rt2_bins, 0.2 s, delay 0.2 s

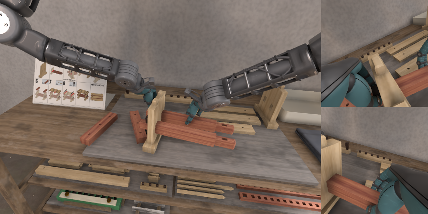R 143 -175 118, -4 33 -94, 99 15 1, 28, tips 15 26 124, 24 69 125, 6 69 125, -10 43 56. L 126 -25 136, 4 -27 -96, -99 -14 0, 7, tips 15 -30 124, 15 -61 126, 6 -44 66, -10 -41 57. Base. Camera -471 -298 544, 79 32 -52, 40 -92 4

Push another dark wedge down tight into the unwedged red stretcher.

0 128 128 128 128 128 128 128 128 126 128 128 130 128 128 130 128 128 126 132 128 128 128 128 128 128 255 128 128 128 128 128 128 128 127 128 128 127 127 128 128 128
